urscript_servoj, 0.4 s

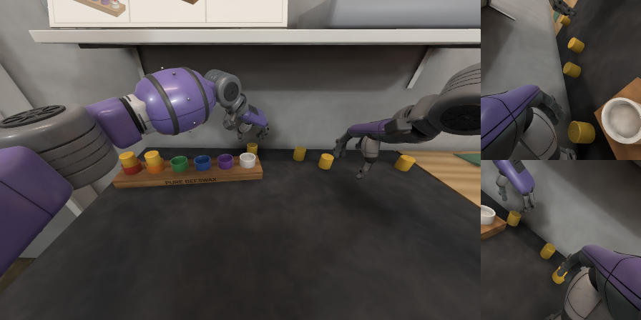R joints 140 73 -89 118 -109 68 -135, 552 -275 96, 8 0 -100, 99 8 8, 65, tips 15 6 124, 24 87 125, 6 86 125, -10 41 66. L joints 131 13 -85 61 85 -52 -33, 726 -35 79, 44 13 -89, -28 96 0, 49, tips 15 -15 125, 24 -79 125, 6 -79 125, -10 -40 66. Torso joints 237. Base. Head 0 35. Camera 223 0 335, 82 0 -57, 0 -100 0
servoj([2.4422, 1.2750, -1.5552, 2.0657, -1.9091, 1.1940, -2.3610]) # right
rq_move(82) # right
set_thumb([0.015, 0.006, 0.124]) # right
set_index([0.024, 0.087, 0.125]) # right
set_middle([0.006, 0.086, 0.125]) # right
set_ring([-0.010, 0.041, 0.066]) # right
servoj([2.2896, 0.2346, -1.4864, 1.0706, 1.4799, -0.9082, -0.5822]) # left
rq_move(125) # left
set_thumb([0.015, -0.015, 0.125]) # left
set_index([0.024, -0.079, 0.125]) # left
set_middle([0.006, -0.079, 0.125]) # left
set_ring([-0.010, -0.040, 0.066]) # left
set_torso([0.237])
set_base([0.000, 0.000, 0.0000])
set_head([0.0009, 0.6116])

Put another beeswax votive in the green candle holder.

servoj([2.4420, 1.2755, -1.5551, 2.0652, -1.9082, 1.1928, -2.3617]) # right
set_thumb([0.015, 0.007, 0.124]) # right
set_index([0.024, 0.086, 0.125]) # right
servoj([2.2610, 0.1752, -1.4702, 0.9722, 1.5020, -0.8948, -0.6676]) # left
set_middle([0.006, -0.078, 0.126]) # left
